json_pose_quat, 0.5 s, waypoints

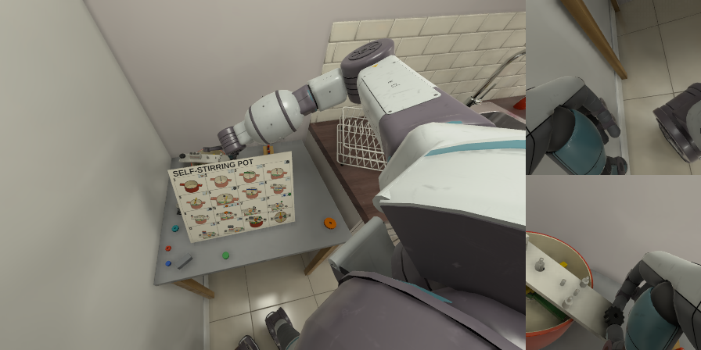R 690 -299 889, 4 -3 -100, 84 -53 4, 9, tips 23 37 134, 27 77 136, 9 55 88. L 79 221 561, -45 -1 -89, -89 0 45, 30, tips 21 -33 153, 30 -83 154, 6 -83 155. Base. Head -36 51. Camera 105 -45 1532, 51 -37 -78, -59 -81 0
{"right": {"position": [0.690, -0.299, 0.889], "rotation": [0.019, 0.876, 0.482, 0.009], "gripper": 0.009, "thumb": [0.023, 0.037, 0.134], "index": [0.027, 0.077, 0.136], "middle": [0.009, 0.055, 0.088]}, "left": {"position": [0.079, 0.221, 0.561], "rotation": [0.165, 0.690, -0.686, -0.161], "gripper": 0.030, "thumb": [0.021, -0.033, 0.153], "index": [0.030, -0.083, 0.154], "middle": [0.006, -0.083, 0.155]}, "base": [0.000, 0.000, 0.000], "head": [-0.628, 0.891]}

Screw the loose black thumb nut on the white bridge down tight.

{"right": {"position": [0.691, -0.298, 0.890], "gripper": 0.013, "thumb": [0.016, 0.035, 0.133], "index": [0.034, 0.080, 0.135]}, "left": {"index": [0.030, -0.084, 0.155]}}
